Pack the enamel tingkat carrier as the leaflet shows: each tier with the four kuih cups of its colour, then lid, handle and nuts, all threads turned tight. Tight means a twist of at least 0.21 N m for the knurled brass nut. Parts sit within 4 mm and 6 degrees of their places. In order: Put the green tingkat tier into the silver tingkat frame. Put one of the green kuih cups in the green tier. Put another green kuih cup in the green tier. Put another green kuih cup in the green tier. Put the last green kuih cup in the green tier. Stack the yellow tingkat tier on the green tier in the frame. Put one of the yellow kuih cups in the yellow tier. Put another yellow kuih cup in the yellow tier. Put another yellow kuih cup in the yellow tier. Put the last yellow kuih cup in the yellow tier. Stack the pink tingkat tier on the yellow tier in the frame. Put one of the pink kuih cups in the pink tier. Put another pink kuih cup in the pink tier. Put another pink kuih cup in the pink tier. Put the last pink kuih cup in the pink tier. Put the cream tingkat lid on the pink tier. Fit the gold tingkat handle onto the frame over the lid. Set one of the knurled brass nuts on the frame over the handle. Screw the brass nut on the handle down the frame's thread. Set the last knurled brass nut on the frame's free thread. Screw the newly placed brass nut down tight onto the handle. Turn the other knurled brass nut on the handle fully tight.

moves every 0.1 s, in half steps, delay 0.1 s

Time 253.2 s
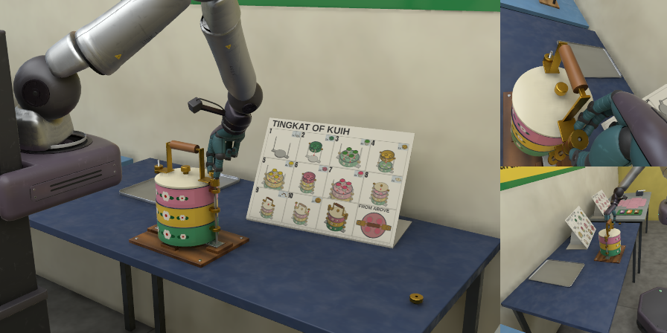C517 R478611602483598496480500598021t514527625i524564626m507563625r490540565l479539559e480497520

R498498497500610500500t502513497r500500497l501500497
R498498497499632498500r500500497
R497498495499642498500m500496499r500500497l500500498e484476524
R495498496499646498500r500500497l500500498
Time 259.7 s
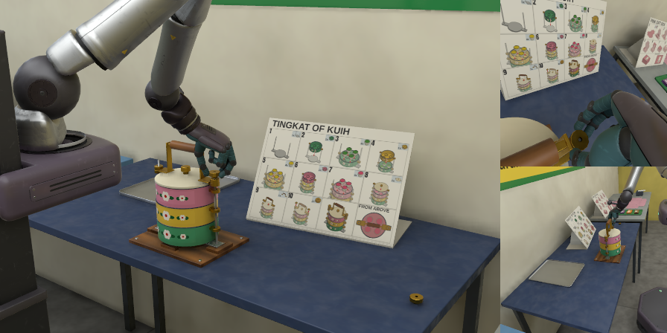C517 R478611602499598518600501500021t515527624i524564625m506563625r491541557l479540553e477494536

R495498499497536499500
Rr500502499l500501499
R497498499500504500500
hold
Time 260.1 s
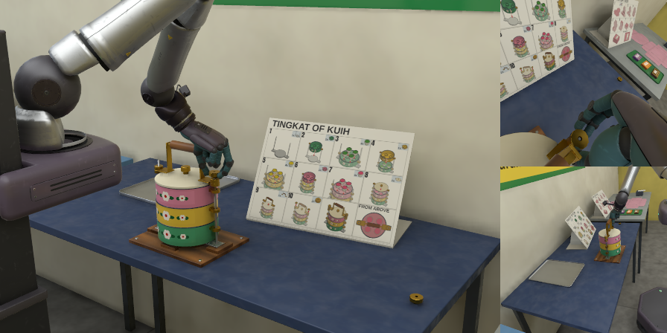C517 R478611602504599517597500478021t515528624i524565625m506563626r490543556l478542551e478496544

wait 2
R499498498500498500500t500505499i500497499m500497499
R499498498500492500500t500499500i500499500m500499500
R499498498500478500500t500498500i500502500m500502500
R501500497500458500500t500497500i500504500m500504500
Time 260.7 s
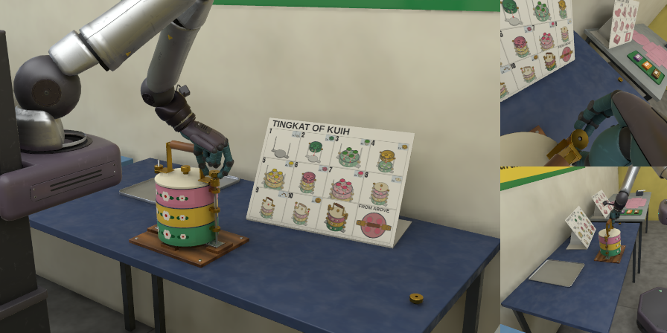C517 R478611602503599517598500479023t515527624i524565625m506564626r490543555l478542551e478496544

R502500499500422500500
R504500500500388500500t500499500i500501500e495474400
R504498500502364499500m500502500r500499502l500499501
R503498498503354501500r500498506l501498505
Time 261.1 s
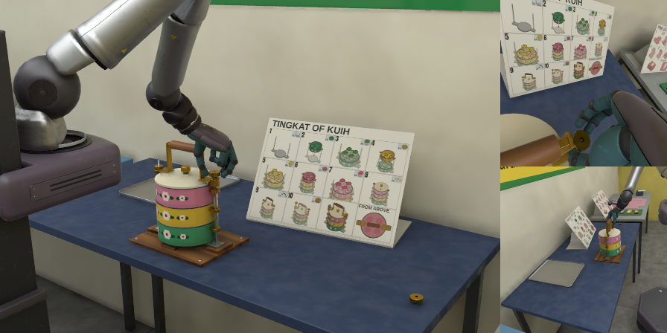C517 R478611602495599516597501523028t515525624i524568625m506568626r490543555l478542551e477493536

R501496497502352499500
R501498497502350499500i500501500r500499504
R501498497502350499500l500500502
R502500496500352500500l500500501e524530485
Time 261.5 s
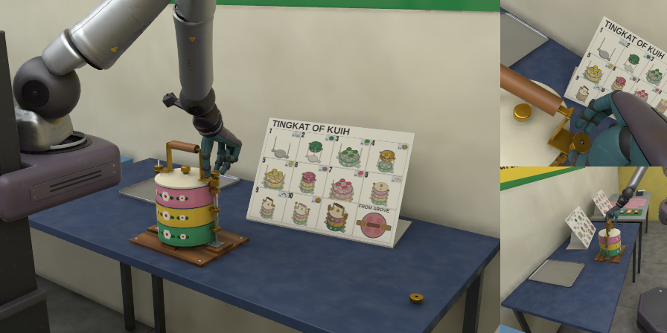C517 R477611603485598508548500588030t515524624i524569625m506569626r490541562l479540555e475490520

R504500495500368500500
R504498495500390500500
R501498497500428500500
R501498497
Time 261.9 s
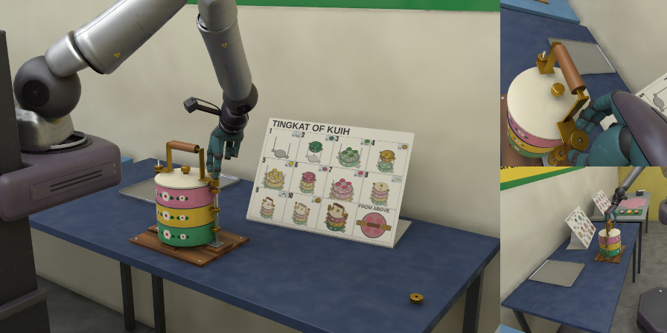C517 R478611602483599496479500598030t515524624i524569625m506569626r490541562l479540556e479495519

Rr500500502l500500501
Rm501500499l500500502
Rr500500502
Rr500500502l500500502
R497500499501502502500t500504500i500495500m500495500r500499502l501499502
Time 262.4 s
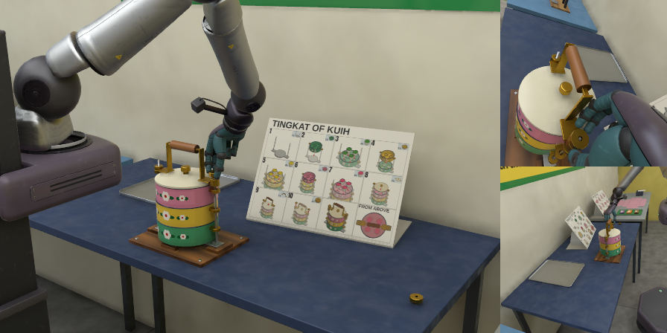C517 R478611602484599494469500595029t515525624i524569625m506569625r490541564l478540558e481497521

R497500499501504502500
R497500499501508502500t500504500i500495500m500495500
R498500501500510500500t500499500m500498500
R499500498500520500500t500504499m500499499l500500499
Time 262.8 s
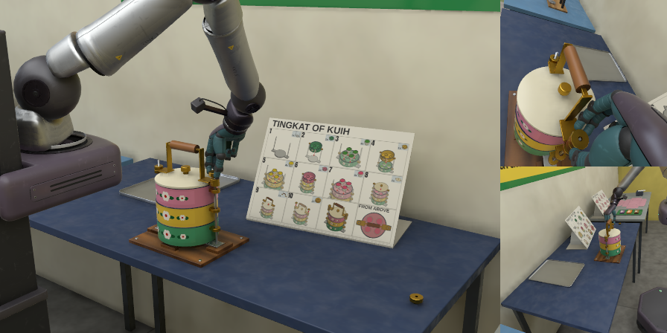C517 R478611602483598495472500596023t515527625i524565626m507565625r490540566l479539560e481498520

R499500498500532500500t501509498i499497499m500497499r500500498l500500498
R498500497500560500500t501513497i499496498m500496498r500500497l501500497
R498500497500594500500t502512497r500500497
R498498497500624500500t502512497i499495499m499495499r500500497l501500497
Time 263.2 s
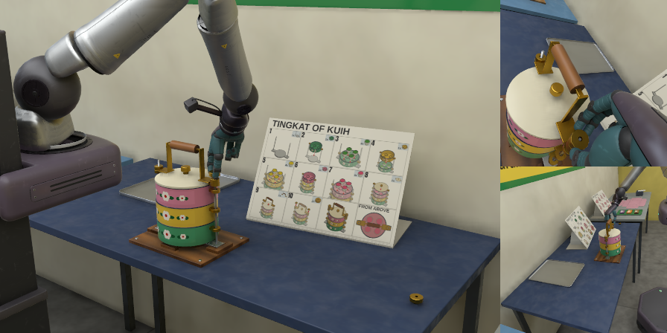C517 R478611602482598499493500600021t514528624i524564625m507564625r490540564l479539557e480496519

R497498495500640500500r500500497e483476503
R495498496499644498500m500496499r500500497l500500498
R494500494499646498500m500497499r500500497l500500498e506502560
R494500494499646498500e511514592
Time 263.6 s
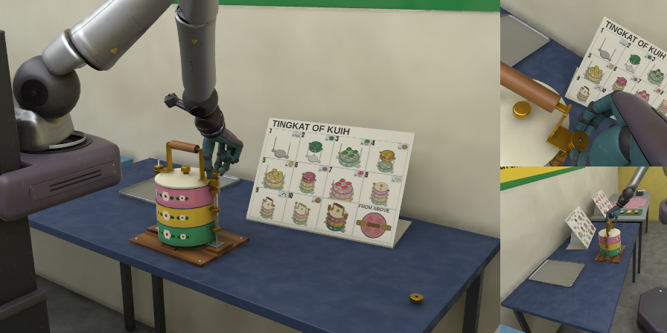C517 R478611602486598512564500577021t514527624i524563625m506563625r491540560l479539555e476491518

R494500494499646498500t504513497r500501498l500501498e513524614
R492500495497636499500e509530623
R492500498497620499500e508532612
R492500498497588499500t503513497r499501499l500501499
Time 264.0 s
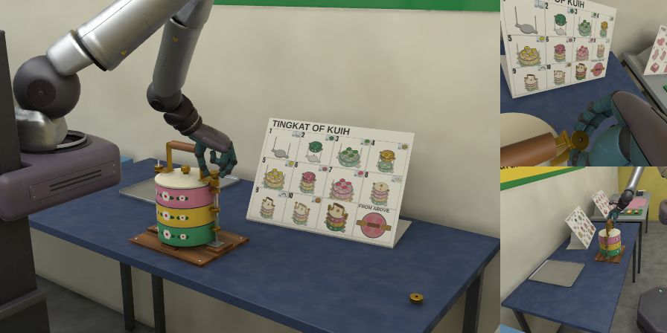C517 R478611602498598519600500508021t515527624i524563625m506563625r491540558l479540552e478494533

R493498500497552499500
hold
Rr500501499l500501499
hold
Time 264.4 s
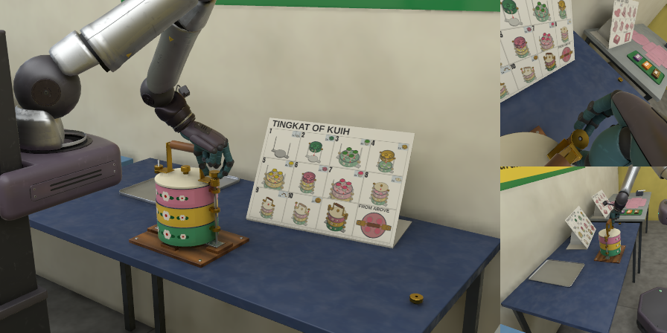C517 R477611602504598517597500478021t515529624i524564626m506564625r490541557l479541552e479497544

R499500498
Rt501511497i499494498m500495498r500502499
hold
Rt501506499i499497499m500497499r499500500
R499498498500496500500t501500500i500500501m500500501r500499500
R499498498500486500500t500498500i500502500m500502500
R499500498500470500500t500496500i500504500m500504500r500499500
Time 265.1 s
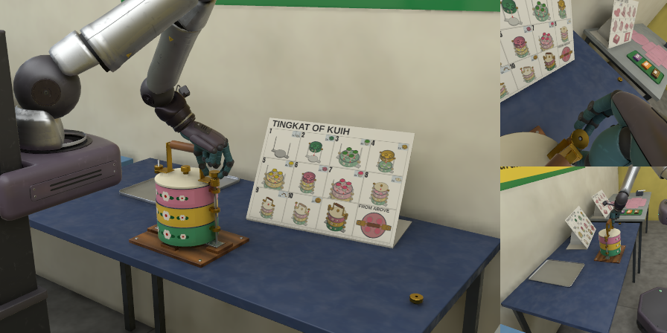C517 R477611602504598517598500479023t515527624i524565626m506565626r490542556l478542551e479497544

R502500499500440500500
R504498500502404499500t500499500e498476412
R504498500502376499500r500498503l501498502
R503498498502358499500r500499506l501498505e491478374
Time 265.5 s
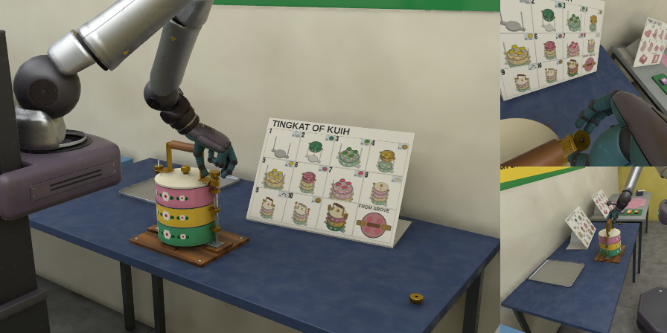C517 R478611602498598517599500514029t515525624i524569626m506569626r490541556l478541551e478495537

R502498499500352500500r500499504
R502498499500350500500r500500502l500500503
R502498499502350499500r500500502l500500502
R502498496502350499500
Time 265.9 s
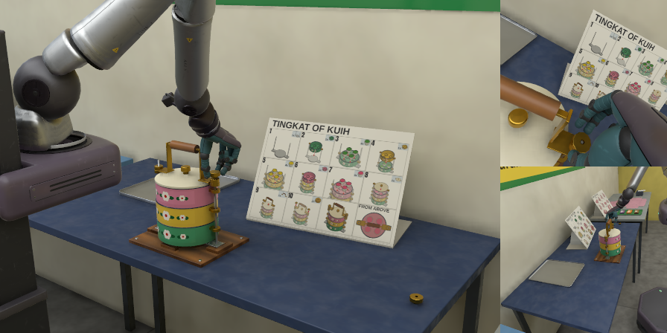C517 R478611603486598510557500582030t516524625i524569626m506569626r490540561l479540556e476491521

R503498493500360500500r500500502e525532499
R504498495500376500500l500500501
R501498497501408502500
R499500498501446502500
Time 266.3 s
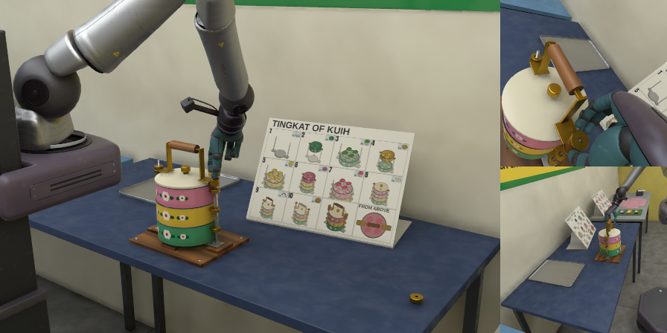C517 R478611602483599497485500599030t515524624i524569626m506569626r490540563l478539557e479495519

hold
Rr500500501
Rr500500502l501500501
hold
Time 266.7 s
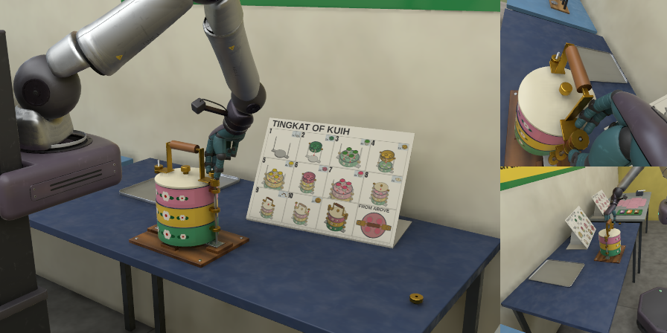C517 R478611602483598495469499595029t515525624i524569626m506569626r490540565l479539558e481498520

Rt500505500i500493500m500494500l500500502
R499498498499504498500r500500501
R500498500499506498500t500502500i500493499m500494499
R500498500499510498500t500502499i500497499m500498499
R499500498500512500500t500507498i499496498m500497498r500500499l501500499
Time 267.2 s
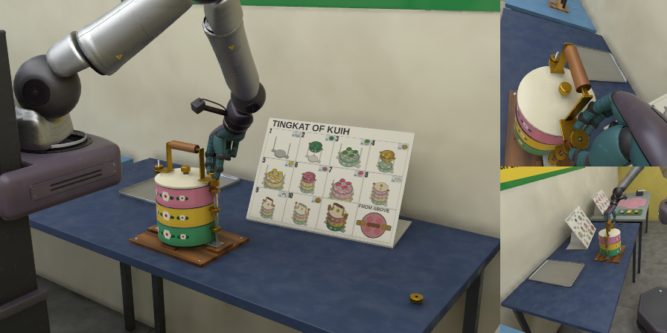C517 R478611602483598495471500596022t515527625i524564626m506564626r490540566l478539560e481497521

R501498497500526500500t501512497i499495498m500496498r500500497l501500497
R500498496500544500500t501513497i499494498m500495498
R499498498500578500500r500500497l501500497
R498498497500610500500r500500497
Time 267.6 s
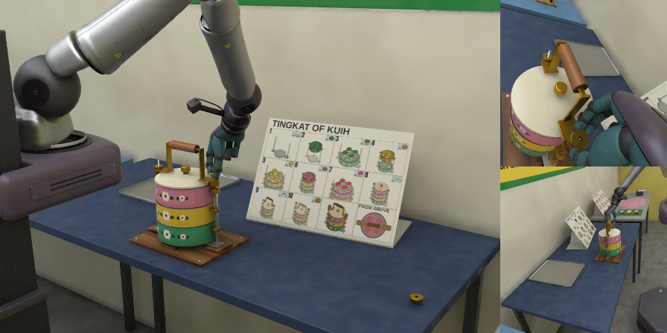C517 R478611602483598497483500599021t515528624i524563625m506563625r490540564l479539557e480496519

R498498497500632500500r500500497l500500498
R497498495500642500500e484480517
R497498495499646498500t503513497r500500497l500500498e495494543
R494498494499646498500
